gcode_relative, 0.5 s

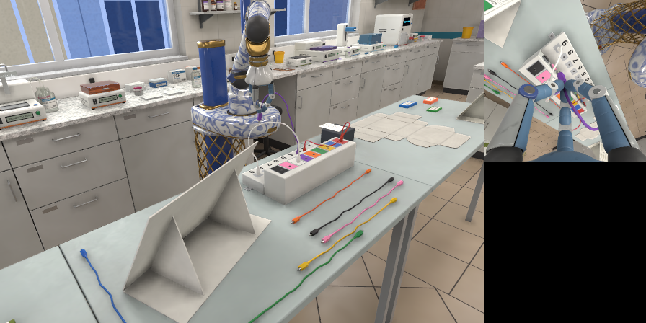R 468 -270 303, -10 12 -99, -43 89 15, 3, tips 0 -11 146, 8 4 146, -7 4 147. Base. Camera 1217 -991 593, -69 58 -42, 66 75 -4

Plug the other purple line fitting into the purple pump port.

G91 G1 X79.3 Y95.3 Z-28.7 A1.2 B-1.4 C8.0 S0.2
